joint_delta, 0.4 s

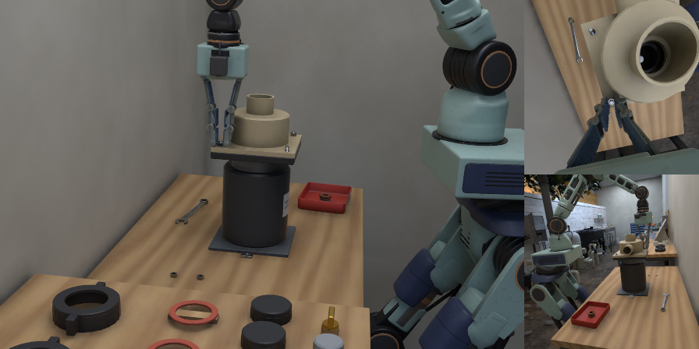R joints -20 32 -27 97 17 55 86, 538 -2 246, 0 0 -100, -99 16 0, 12. Torso joints 353. Camera 507 1360 571, -4 -96 -28, -100 3 4

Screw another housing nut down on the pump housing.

R500499500499499502501515
